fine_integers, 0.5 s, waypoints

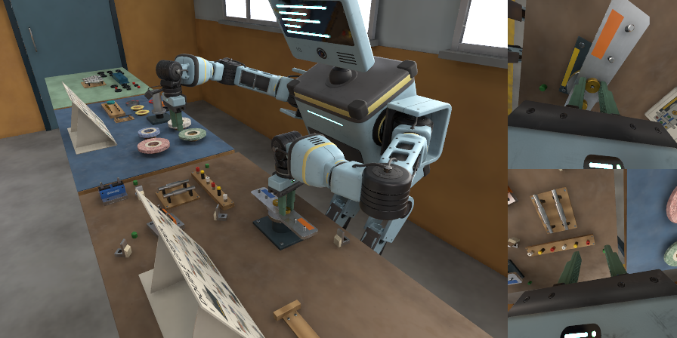R 521 -417 230, 0 -1 -100, 4 -100 1, 44. L 382 107 97, 1 -1 -100, 97 24 1, 24. Base. Camera 894 831 701, -43 -77 -47, -86 50 -3
52083,-41741,22996,31310,641,-77,4381,38190,10734,9667,19346,24600,2,2445,0,0,0

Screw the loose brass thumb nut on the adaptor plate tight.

52079,-41745,22989,31311,641,-81,4381,38136,10786,9665,8057,30278,-62,3545,-4,-14,0
